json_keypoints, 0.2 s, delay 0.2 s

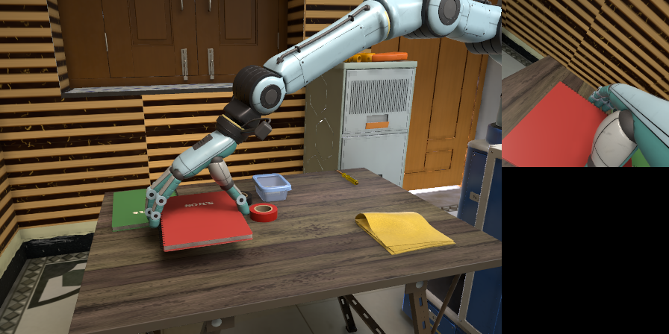R 65 980 607, 0 0 -100, -1 100 0, 114, tips 19 -29 139, 25 139 139, 5 139 141, -15 138 137, -33 129 118. Camera -599 1057 911, 92 -25 -30, -26 -97 -1
{"arm": {"points": [65.2, 980.6, 726.5, 66.1, 913.4, 606.6, 64.5, 1047.6, 606.5], "thumb": [19.4, -28.7, 138.8], "index": [25.3, 138.8, 139.5], "middle": [4.8, 138.6, 141.4], "ring": [-14.8, 138.2, 137.4], "little": [-33.5, 128.7, 118.2]}}

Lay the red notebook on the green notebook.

{"arm": {"points": [169.3, 1011.5, 732.7, 171.4, 944.4, 612.8, 167.4, 1078.5, 612.7], "thumb": [17.1, -3.2, 146.8], "index": [24.9, 120.0, 146.0], "middle": [5.3, 125.9, 144.4], "ring": [-14.1, 130.4, 140.3], "little": [-33.5, 128.5, 118.2]}}
